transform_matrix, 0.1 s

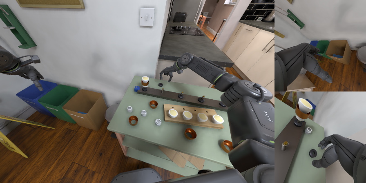R 645 -301 77, -1 1 -100, 72 69 0, 47, tips 12 9 104, 20 69 105, 5 69 105, -8 33 55, -18 33 50. L 528 380 222, 0 0 -100, -88 -48 0, 81, tips 13 10 103, 18 -89 104, 3 -90 105, -11 -90 102, -24 -88 86. Base. Head -9 44. Camera 135 -12 491, 70 -11 -70, -15 -99 0
right matrix: -0.690 0.724 -0.011 0.645 0.723 0.690 0.013 -0.301 0.017 0.001 -1.000 0.077; gripper: 0.047; thumb: 0.012 0.009 0.104; index: 0.020 0.069 0.105; middle: 0.005 0.069 0.105; ring: -0.008 0.033 0.055; little: -0.018 0.033 0.050
left matrix: 0.478 -0.878 0.002 0.528 -0.878 -0.478 -0.001 0.380 0.002 -0.002 -1.000 0.222; gripper: 0.081; thumb: 0.013 0.010 0.103; index: 0.018 -0.089 0.104; middle: 0.003 -0.090 0.105; ring: -0.011 -0.090 0.102; little: -0.024 -0.088 0.086
base: 0.000 0.000 0.000
head: -0.152 0.776

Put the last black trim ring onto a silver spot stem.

right matrix: -0.651 0.759 0.003 0.670 0.759 0.651 0.005 -0.288 0.002 0.005 -1.000 0.050; index: 0.020 0.070 0.105
left matrix: 0.478 -0.879 0.002 0.527 -0.879 -0.478 -0.001 0.380 0.002 -0.001 -1.000 0.222
base: 0.000 0.000 0.001
head: -0.154 0.776
